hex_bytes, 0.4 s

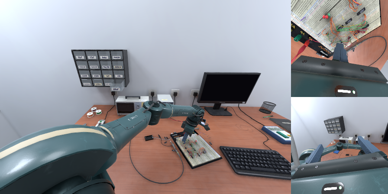R 252 -30 62, -49 7 87, 87 1 49, 110. L 249 514 446, -20 98 -8, -53 -18 -83, 0. Camera 561, 0 43 90, 100 0 0

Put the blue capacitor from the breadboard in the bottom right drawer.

80080080080080080000080C8058217F78027F7EB0
